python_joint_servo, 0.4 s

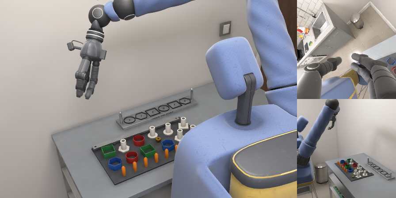R joints 146 4 -111 99 1 57 -90, 443 366 1297, -38 44 -81, 76 -34 -55, 26, tips 0 -25 177, 15 24 178, -15 24 178. Torso joints 562. Base. Camera -563 487 1822, 82 -29 -50, -36 -93 -6
arm.servo_j([2.554, 0.062, -1.937, 1.729, 0.019, 0.999, -1.566])
arm.gripper.move(0.026)
arm.move_thumb(0.000, -0.025, 0.177)
arm.move_index(0.015, 0.024, 0.178)
arm.move_middle(-0.015, 0.024, 0.178)
torso.move(0.562)
base.move(0.000, 0.000, 0.000)

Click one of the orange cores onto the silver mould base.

arm.servo_j([2.429, 0.174, -1.977, 1.919, -0.337, 0.746, -1.294])
arm.gripper.move(0.027)
torso.move(0.563)
